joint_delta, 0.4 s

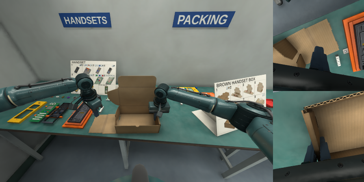R joints 75 29 -84 89 77 -88 58, 491 -111 43, 1 1 -100, -4 100 1, 9. L joints 90 52 -93 104 89 -86 15, 457 238 106, 1 0 -100, 60 80 1, 0. Torso joints 319. Base. Camera 117 3 504, 82 2 -57, 3 -100 0

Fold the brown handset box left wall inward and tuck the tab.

R497499499490503499497491 L458545503443477528725500 B500500500
